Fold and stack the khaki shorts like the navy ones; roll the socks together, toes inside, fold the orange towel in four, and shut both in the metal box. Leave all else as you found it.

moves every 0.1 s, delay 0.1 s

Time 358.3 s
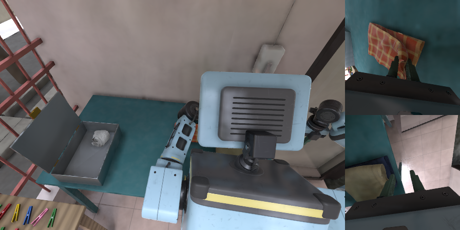C548 R650668367500600500599500487039e698644315 L556705410438578503578562496020e521639383

L506498499
L509498500500500498500
L511498500500500497503
L512498500500500497500
L512498500500500497500
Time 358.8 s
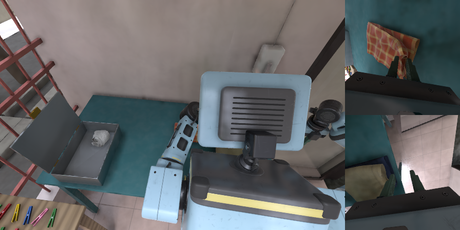C548 R650668367500600500599500487039e698644315 L560704410440580503580560496023e524639383

L511497500500500497500
L510496500500500496505
L509495500500500495500
L507493500500500494506
L505491500500500492500
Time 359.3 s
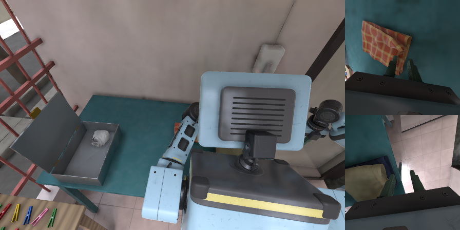C548 R650668367500600500599500487039e698644315 L566702410445584503584555496028e526638382

L504490500500500490506e486489504
L504490500500500490500e484489503
L503492500500500490505e481491503
L501493500499500489500
L499494500499500489505
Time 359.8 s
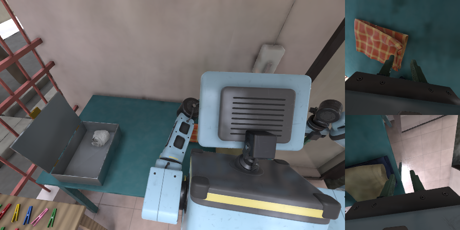C548 R650668367500600500599500487039e698644315 L568697410461592502592539496045e518633384

L498494500500499489500
L497495500500499489505
L496496500500500489500
L495497500500500489505
L494497500499499488500
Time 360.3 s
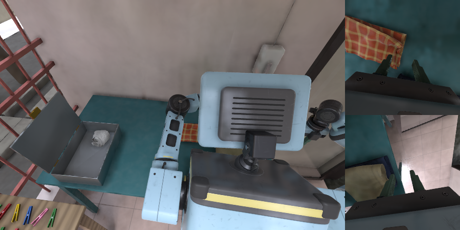C548 R650668367500600500599500487039e698644315 L567694410481598501598519496055e504632386

L493498500499499488500
L495499500
L498499500500500498500
L501499500
hold
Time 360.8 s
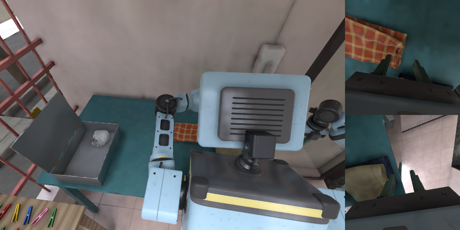C548 R650668367500600500599500487039e698644315 L564693410496600500600504497060e493633387

E502500
E516498
E543494
E577488
E609483
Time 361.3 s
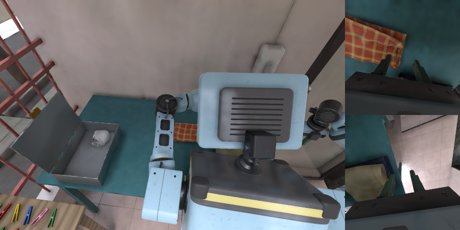C548 R650668367500600500599500487039e698644315 L565693410496600500600504497060e493633387

E631480
E642478
E640478
E626480
E599484
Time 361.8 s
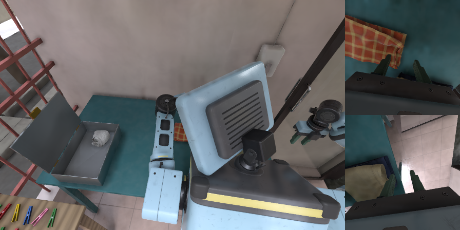C548 R650668367500600500599500487039e698644315 L564693410496600500600504497060e493633387

E564490
hold
hold
hold
hold
